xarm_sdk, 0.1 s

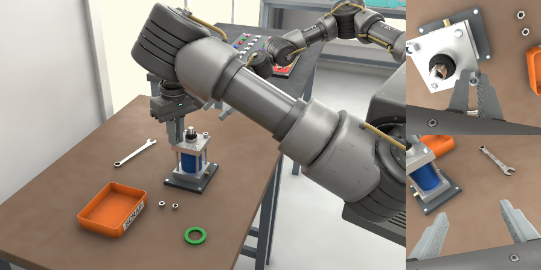R 617 -62 101, 22 84 -50, 97 -26 0, 70. L 570 165 133, 0 0 -100, 25 97 0, 12. Base. Camera -3 776 658, 53 -67 -53, -78 -62 0
right.set_servo_cartesian([616.6, -61.9, 100.8, 179.8, -59.8, 75.3])
right.set_gripper_position(541)
left.set_servo_cartesian([569.9, 165.2, 132.9, -180.0, 0.1, 165.6])
left.set_gripper_position(93)
base.move(0.0, 0.0, 0.0)

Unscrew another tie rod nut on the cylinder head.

right.set_servo_cartesian([616.3, -61.7, 100.8, 179.8, -59.8, 75.4])
left.set_servo_cartesian([569.8, 166.1, 132.7, -180.0, 0.1, 161.1])
left.set_gripper_position(209)
base.move(-0.2, 0.0, 0.0)
